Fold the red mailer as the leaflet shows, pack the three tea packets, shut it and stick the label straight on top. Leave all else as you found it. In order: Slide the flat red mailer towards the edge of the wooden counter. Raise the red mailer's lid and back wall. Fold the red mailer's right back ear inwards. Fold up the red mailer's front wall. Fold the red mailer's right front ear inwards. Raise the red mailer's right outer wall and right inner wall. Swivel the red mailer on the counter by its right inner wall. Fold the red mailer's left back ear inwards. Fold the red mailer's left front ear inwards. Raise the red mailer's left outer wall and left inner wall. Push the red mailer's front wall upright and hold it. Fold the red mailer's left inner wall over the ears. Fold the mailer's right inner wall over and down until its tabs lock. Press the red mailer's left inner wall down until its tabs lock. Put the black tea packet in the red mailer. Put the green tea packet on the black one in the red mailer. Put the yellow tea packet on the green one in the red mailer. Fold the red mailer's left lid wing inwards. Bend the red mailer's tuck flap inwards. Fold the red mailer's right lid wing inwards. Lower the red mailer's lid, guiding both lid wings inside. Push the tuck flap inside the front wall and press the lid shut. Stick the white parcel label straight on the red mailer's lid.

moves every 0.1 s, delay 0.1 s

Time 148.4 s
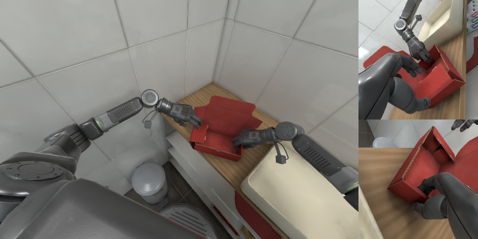C551 R578654327506599515405501530005t516546623i523566624m507566624r490544556l478542551e618593243 L515631342546588510415540535054t515487624i524419625m506419625r490460566l478461560e412600304 E522550

hold
hold
L506511501500501499500
L511522501499502498500
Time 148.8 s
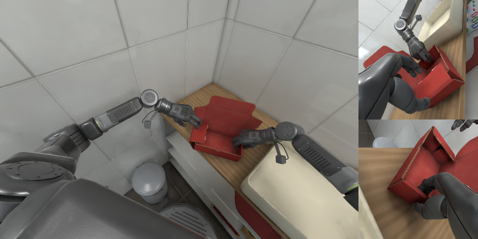C551 R578654327506599515405501530005t516546623i523566624m507566624r490544556l478542551e618593243 L515631343546588510416540535054t515487624i524419625m506419625r490460566l478461560e412600304 E522550

L514527501499503497500
L513525501499503497500
L513522500
L514518498
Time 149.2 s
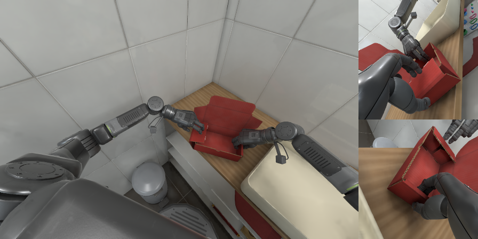C551 R578654327506599515405501530005t516546623i523566624m507566624r490544556l478542551e618593243 L521643343550586506419544538054t515487624i524419625m506419625r490460566l478461560e420608302 E522550

L515513497501500501500
L515510496501500502500
L515508496501499503500
L513507496501499503500
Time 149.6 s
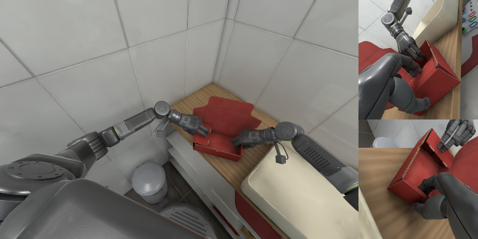C551 R577654328506599515405502530005t516546623i523566624m507566624r490544556l478542551e618593243 L526647341549587507418543538054t515487624i524418625m506419625r490460566l478461560e424610303 E522550

L509504498
hold
hold
hold
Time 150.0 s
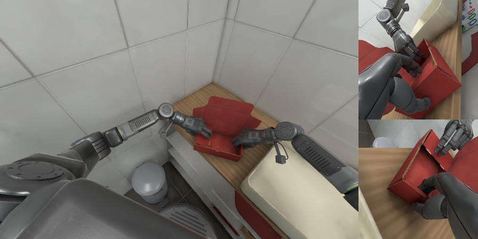C551 R577654328506599515405502530005t516546623i523566624m507566624r490544556l478542551e618593244 L529649341547588508417541538054t515488624i524418625m506419625r490460566l478461560e427610303 E522550

L501501500502499503500m500505500
L502503499504498505500
L503503499505497506500m500505500
L503503499505497506500m500505500
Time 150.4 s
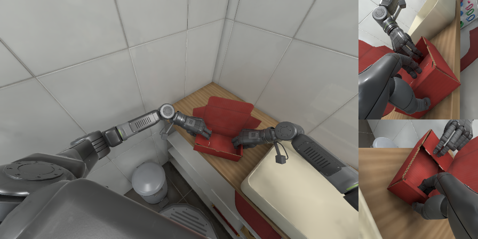C551 R577654328506599515405502530005t516546623i523566624m507566624r490544556l478542551e618593244 L529650340543590512415536538052t515488624i524418625m506423625r490460566l478461560e426610304 E522550

L502503500505498506500m499500500
L501503500504498506500t500491500i500504500m500502500r500500499l501499499
L501502500504498506500t500492500m500502499r500500498l501499498e499494505
L502502500504498505500t500492500i500504500m500504499r500500497
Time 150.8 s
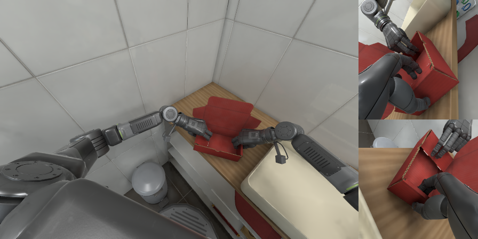C551 R577654328506599515405502530005t516546623i523566624m507566624r490544556l478542551e618593244 L529651341533592520410524537047t515485624i524420625m506425625r490460565l479461559e426608306 E522550

L502502499504498505500t501493499i499505499m500504499l500500498
L502502499504498505500t501493499
L502502500504498505500t501491499i499505500m500504500r500500499l500500499
L501501500503498505500t501490499i500504500m500504500r500499498l500500499
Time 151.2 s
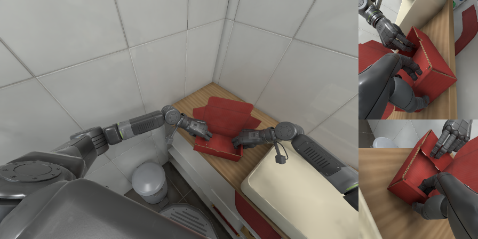C551 R578655328506599515405502530005t516546623i523566624m507566624r490544556l478542551e618593244 L529652341527593526408516535042t515483624i523423625m506428624r490460563l479461557e426607306 E522550

Rt503515494i500495499m499497500 L501501500502498504500t501489499i500504500m500504500
L501501500501498504500t501487498i500505499m500505499l501500499
L501501500501499504500t501487498i500506500m500506499r500500499l501499499
L502501500501499504500t501486497i500506499m500507498r500500499
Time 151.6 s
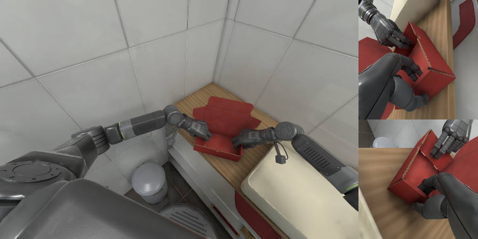C551 R578654328506599515405502530005t516546623i524566624m506566625r490544556l478542551e618593244 L528653341519594530406509533033t515478624i523428625m506432624r490459561l479460556e427606307 E522550

L502501500501499504500t502485497i500506499m500506498l500499499
L502500500501499503500t502484497i500506499m500506499r500500499l500500499
L502500499501499502500t502483497m500506499r500500499
L501500499500499502500t502482496i499504500m500506499r500499498l500500499
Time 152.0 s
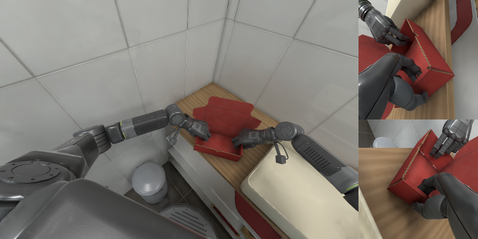C551 R578654328506599515405502530005t516546623i524566624m506566625r490544556l478542551e618593244 L528653342514594532405503531024t515474624i524434624m506437624r490459560l478460555e428606308 E522550

L502500499500500502500t502481495i499505499m499507498
L502500500500500502500t502480494i499506498m499508497l500500499
Lt502479493i500507498m499508497r500500499
L502500499500499501500t502479493m500508497
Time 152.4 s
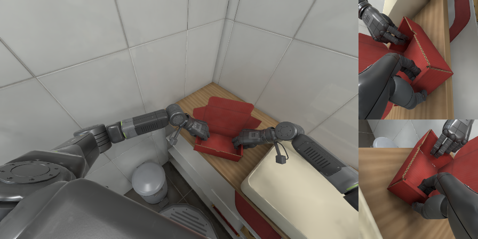C551 R578654327506599515405502530005t516546623i524566624m506566625r490544556l478542551e619593243 L527653342511594532405501531018t515471623i523437624m506439624r490458559l478460554e428606308 E522550

L501500499t502478493r500500499l501499499
L501500499500500500500t502477493i499506499m500509497
L500500500t502475491i499508498m499511496r500499499
L500500500499501499500t503474490i499509498m499513495r500499499l500500499
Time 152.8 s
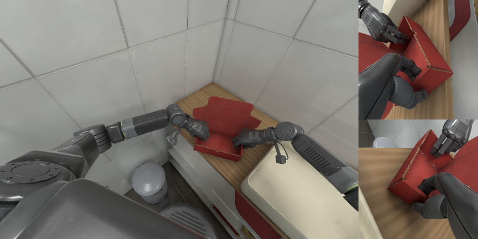C551 R578654328506599515405502530005t516546623i524566624m506566625r490544556l478542551e618593243 L527653342510594533405500530017t515470624i523437624m506439624r490458558l479459553e428606309 E522550

L500500500499501498500t503474490i499510497
L500500500499501498500t503473489m500514494r500500499
L499500500499501497500
L499500500499502496500t503472489r500500499l500499499
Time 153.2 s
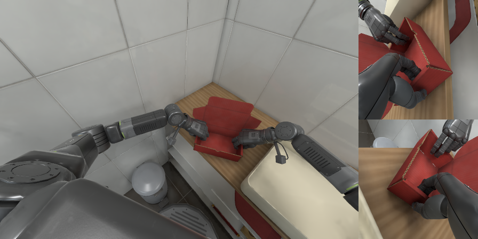C551 R578654328506599515405502530005t516546623i524566624m506566625r490544556l478542551e618593244 L526653342514594532405503531015t515469623i524438624m506440625r490457557l478459552e427605308 E522550

L499500500498502495500
L499499500498502495500
L499499500498502496500
L499499500499502496500
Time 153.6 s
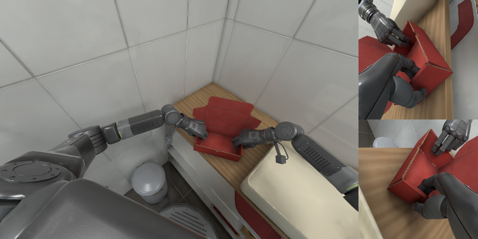C551 R578654327506599515405502530005t516546623i524566624m506566625r490544556l478542551e618593243 L526653342522593528407511534015t516468623i524437625m506439625r490457556l478458551e424606307 E522550

L499499500499502495500t502475490i498511497m499515493
L499499500499502495500
L500499500499501497500
hold
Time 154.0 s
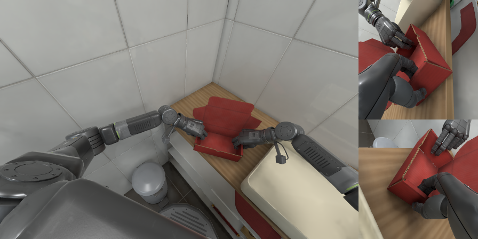C551 R578654327506599515405502530005t516546623i524566624m506566625r490544556l478542551e618593243 L526653342528592527408517536014t515467623i523436625m506439625r490457556l478458551e423606306 E522550

Li499512495
hold
hold
hold
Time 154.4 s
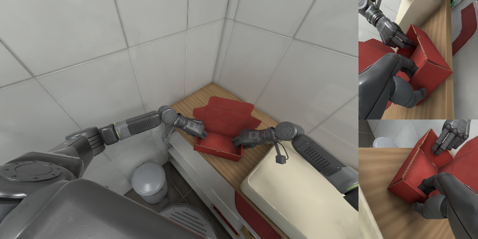C551 R578654327506599515405502530005t516546623i524566624m506566625r490544556l478542551e618593243 L526653342528592527408517536014t515467623i524437625m506439625r490457556l478458551e423606306 E522550

Lt502479492i498510497m499513494
Lt501485495i499506498m499510495r499499499
Lt501489497i499504499m499508496
Lt500492498i500503499m500506497
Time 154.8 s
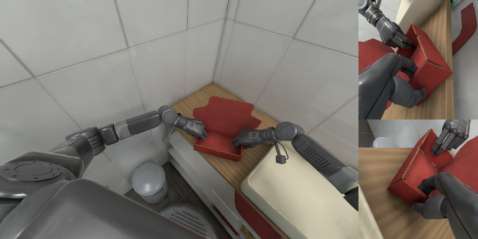C551 R578654327506599515405502530005t516546623i524566624m506566625r490544556l478542551e618593243 L526652342528592527408517536015t515467623i523436625m506439626r490457556l478458551e423606306 E522550

L501500500500499502500t500494498i500502499
L501501500501498505500t500496499i500501500m500505498
L502501500502498506500t500497499m500504498
L502501500502498506500t500497500i500501500
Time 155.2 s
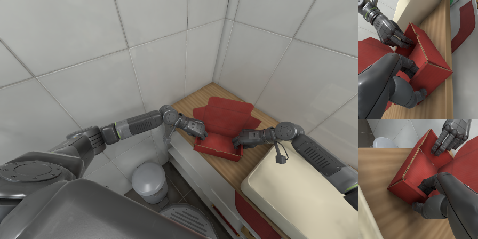C551 R577654328506599515405502530005t516546623i524566624m506566625r490544556l478542551e618593244 L526653342522593528407512534017t515469623i524436625m506438625r489457556l478458551e424606307 E522550

L502502500502498506500t500497500m500505498
L502502501502498506500i501500500r500501501l501501501
L502502501502498506500t500497499i500499500
L502501501502498506500m499503498r500501502
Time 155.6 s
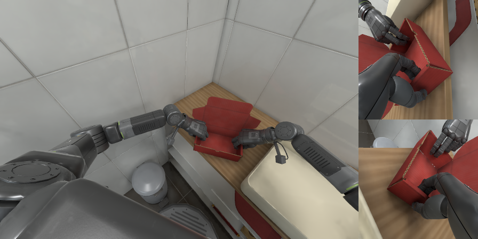C551 R577654328506599515405502530005t516546623i524566624m506566625r490544556l478542551e618593244 L526654342514594532405503532017t515470624i524436625m506439625r490457557l478459552e427605308 E522550

L501501500501498504500m499503499
Li499501500m500502499l500500501
hold
Li500501500
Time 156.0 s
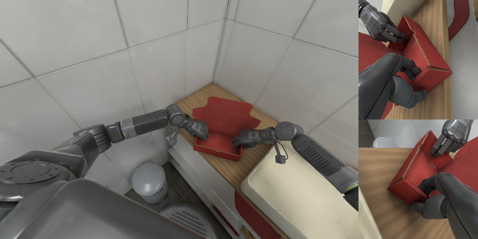C551 R577654328506599515405502530005t516546623i524566624m506566625r490544556l478542551e618593244 L526654342510594533405500530018t515470624i523436625m506439624r490458558l478459553e428605309 E522550

Rt502515494i499495499m500496499 Lt501494499i500502500m500504499r500500501l501500501
Lt501484495i499507498m499508497
Lt502474490i498512496m499513494l501500500
Lt503472489i498512496m499514494r500500499l500500499
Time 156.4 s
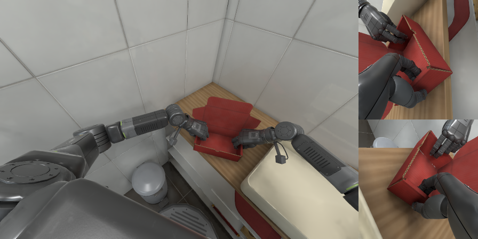C551 R577654328506599515405502530005t516546624i523566625m506566625r490544557l478542551e618593244 L526654342510594533405500530016t515469624i523437625m506439624r490458559l479459553e428605309 E522550

Lt503472489i499513496m500516493r500499498l500500498
hold
Li499512496r500499498l500499499
hold
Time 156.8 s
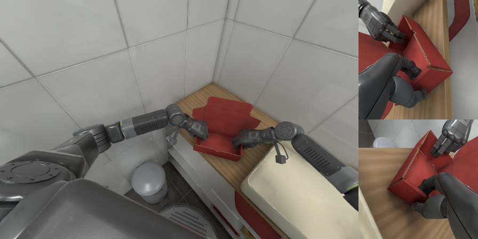C551 R577654328506599514405502530005t516546624i523566625m506566625r490544557l478542551e618593244 L526654343510594533405500530014t516469624i524439625m507440624r490457557l478459552e428605309 E522550

hold
L500500500499501498500
L499500500498502496500
L499499500498502495500e494497500
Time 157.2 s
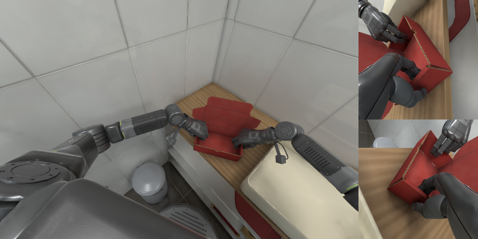C551 R577654328506599514405502530005t516546624i523566625m506566625r490544557l478542551e618593244 L526654343512594532405502531012t516467624i523440624m508441624r490457556l478458551e427605308 E522550

L500499500499502495500
L500498500499502495500
L500498499498502495500
L500498499498502495500
